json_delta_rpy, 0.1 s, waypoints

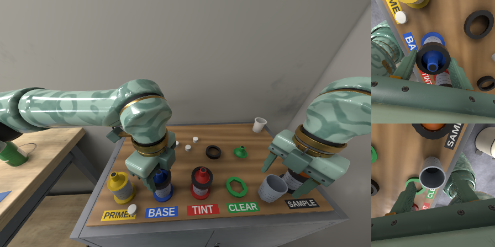R 328 -257 109, -5 7 -100, -86 -50 1, 68. L 358 54 103, 0 0 -100, 87 -50 0, 59. Base. Camera 180 -5 418, 79 -4 -62, -6 -100 0

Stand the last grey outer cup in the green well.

{"right": {"position": {"x": -0.1, "y": -0.2, "z": 0.2}, "rotation": {"roll": 0.0, "pitch": -0.1, "yaw": -0.1}}, "left": {"position": {"x": -0.5, "y": -0.1, "z": -2.4}, "rotation": {"roll": -0.1, "pitch": 0.0, "yaw": -0.2}, "grip": 0.44}, "base": {"forward": 0.3, "left": -0.3, "turn_left": 0.0}}
